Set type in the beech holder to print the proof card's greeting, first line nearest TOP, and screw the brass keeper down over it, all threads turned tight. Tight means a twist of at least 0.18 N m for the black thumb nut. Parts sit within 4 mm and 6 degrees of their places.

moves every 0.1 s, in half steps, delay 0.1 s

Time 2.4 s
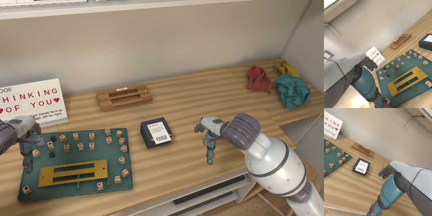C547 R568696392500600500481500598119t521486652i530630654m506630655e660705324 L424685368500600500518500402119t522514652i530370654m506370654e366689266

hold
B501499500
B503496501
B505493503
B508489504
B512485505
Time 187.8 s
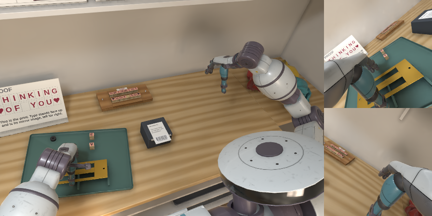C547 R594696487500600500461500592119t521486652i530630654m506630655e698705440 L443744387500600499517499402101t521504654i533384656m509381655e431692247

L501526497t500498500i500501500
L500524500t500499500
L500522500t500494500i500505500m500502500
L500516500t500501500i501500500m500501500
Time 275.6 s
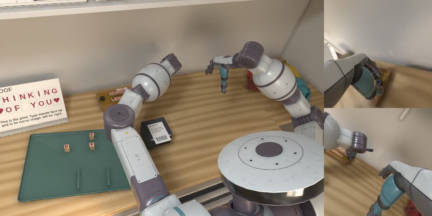C547 R594696487500600500461500592119t521486652i530630654m506630655e698705440 L514747517500600501598500480029t521467653i533417655m509418654e488691405

L500498500498458505500t500496500i500506500m500505500e567494523
hold
L500498500499494503500t500496500i500506499m500505500
Lt500497500m500504500
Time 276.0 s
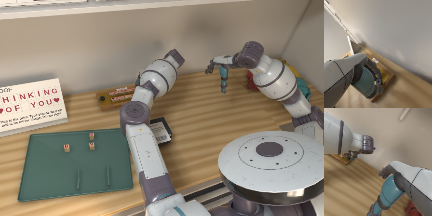C547 R594696487500600500461500592119t521486652i530630654m506630655e698705440 L514746517498600500600502505021t521463653i533422655m509422654e502691410

Lt500497500i500501500
Lt501499500i500501500m500501500
Lt501495498i500503499m500502498
Lt501495499
L500500500500512500500t501495499i499505499m499504499
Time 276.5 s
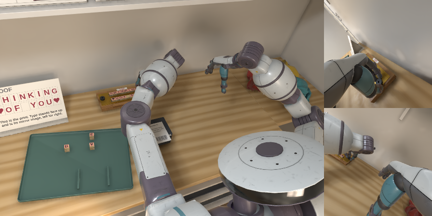C547 R594696487500600500461500592119t521486652i530630654m506630655e698705440 L514746517498600500600502506017t521461653i534424654m509424654e502691411

L500500500500536500500
L500500500500566500500
L499500498499592498500t500495499e381492445
L498500496501610497500t500494498m500504498
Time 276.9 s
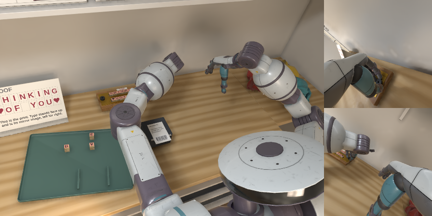C547 R594696487499600500461500592119t521486652i530630654m506630655e698705440 L514746517497600500596503473015t522461653i533425655m508425655e493691407

L498502496501616497500t500493498i500504499e374498426
L496502497501612497500
L497500499500604496500e416500439
L497500499500596496500t499493499e438498452
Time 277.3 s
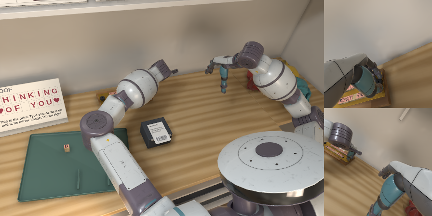C547 R594696487499600500461500592119t521486652i530630654m506630655e698705440 L514746516497600501548502412015t522460652i534425655m508425654e470690394

L497500499500586496500
L496500500500576496500
L496502500500572496500t498493498i499505499m500505499
L496502502500572496500e496522496
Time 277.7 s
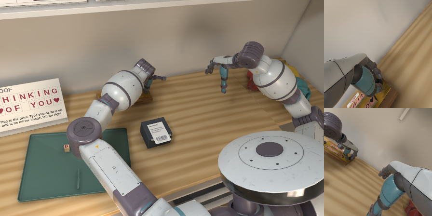C547 R594696487500600500461500592119t521486652i530630654m506630655e698705440 L514746516499600501490501401014t522459653i534425655m508425654e461691386

L496502502501572497500
L496502502499570498500t499494498m501504498
L496502502499572498500t498495499i499504499m501503499
L496502502497576499500t498496499i499503499
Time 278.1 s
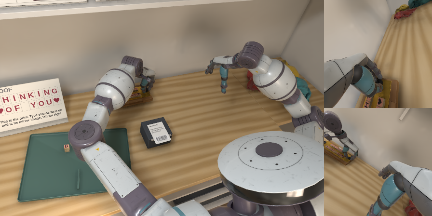C547 R594696487500600500461500592119t521486652i530630654m506630655e698705440 L513746516500600502442501418014t522460653i534426655m509426654e462697387

L496502502497578499500t498497499m500502499
L497504504497574499500t499499499i500502499m500501499
L497504504497566499500t501500500i500501500m500500499
L498502501t500501500i500501500m500499500
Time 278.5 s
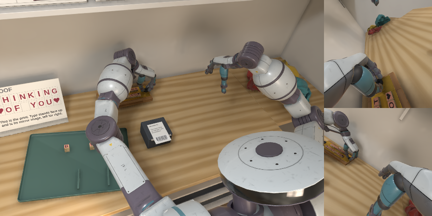C547 R594696487500600500461500592119t521486652i530630654m506630655e698705440 L513746517502600502409502459014t521460653i534425655m509425654e475700397

L499504498496488502500t500501500i499500500
L496504497496450502500t499501500i500499500m500498501
L498502496500430500500t500501500m500498500e411510442
L501502497502424499500t500505500i500495499m500494500
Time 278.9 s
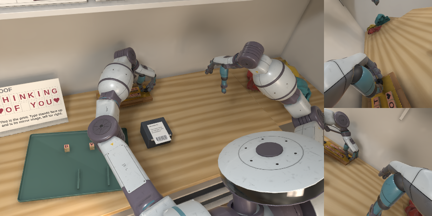C547 R594696487500600500461500592119t521486652i530630654m506630655e698705440 L513746516501600500414501449017t522461653i534424655m509424655e477700398

L502502499501424497500t500505500i499492499m500492500
L502502499501426497500i499492499
L502502499502428499500i499496500m500498500
L502500499502428499500i500501500m500501500
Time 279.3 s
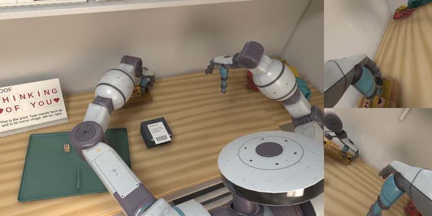C547 R594696487500600500461500592119t521486652i530630654m506630655e698705440 L513746516501600500452500412030t521466653i534416654m509416655e463699388

L502500499502428499500
L503500501503426501500
L503500501501424502500
L504500503501416502500
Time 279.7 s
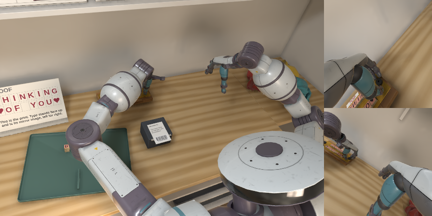C547 R594696487500600500461500592119t521486652i530630654m506630655e698705440 L513746516500600501502501400029t521467653i534418654m509417655e460694386

L504500503501408502500
L502500504501398502500e569486553
L502500504499390503500
L503500505499384503500e614490573
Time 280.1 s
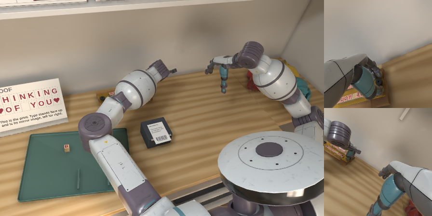C547 R594696487500600500461500592119t521486652i530630654m506630655e698705440 L514746516501600502564501423029t521467653i534418654m509417655e469692393

L504502504497382504500
L502498504498396505500
L502500499498418505500t500501500i500499500m500501500
L499500498497448504500t500497500i500503500m500504500
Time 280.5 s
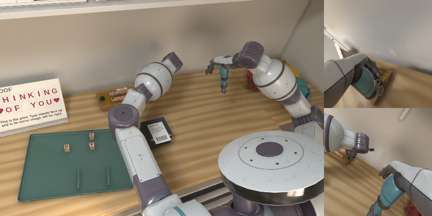C547 R594696487500600500461500592119t521486652i530630654m506630655e698705440 L514747517500600501599500488029t521467653i534418654m509417655e492692406

L501500497497474504500t500496500i500504500m500505500
L500500500499490503500m500505500
Lt500497500i500504500m500505500
Lt500497500i500504500
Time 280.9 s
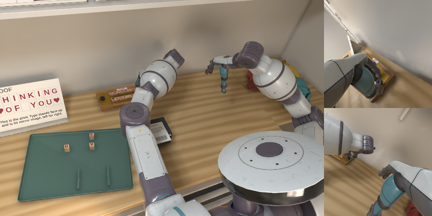C547 R594696487500600500461500592119t521486652i530630654m506630655e698705440 L514747517498600500600502506021t521463653i534421654m509423655e502693410

L502500499t500501500i500499500m500501499
Lt500497499i500500499m500502498e501492502
L500500500500514500500t500495498m499503498
L500498500500538500500t500495499
